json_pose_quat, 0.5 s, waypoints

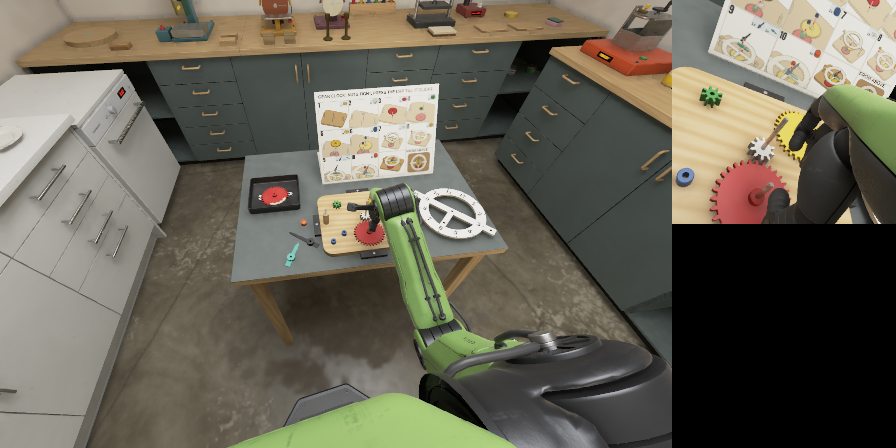R 547 -245 91, 7 6 -100, 92 -40 4, 25, tips 16 19 106, 16 75 108, 7 43 73, -10 40 65. Base. Camera 122 -20 669, 59 -17 -79, -27 -96 0
{"arm": {"position": [0.547, -0.245, 0.091], "rotation": [0.006, -0.835, -0.548, -0.043], "gripper": 0.025, "thumb": [0.016, 0.019, 0.106], "index": [0.016, 0.075, 0.108], "middle": [0.007, 0.043, 0.073], "ring": [-0.010, 0.040, 0.065]}, "base": [0.000, 0.000, 0.000]}

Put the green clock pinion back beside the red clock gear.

{"arm": {"position": [0.618, -0.214, 0.085], "rotation": [0.005, -0.787, -0.616, -0.024], "gripper": 0.028, "thumb": [0.016, 0.017, 0.107], "index": [0.016, 0.077, 0.107], "middle": [0.007, 0.043, 0.074]}, "base": [0.000, 0.000, 0.001]}
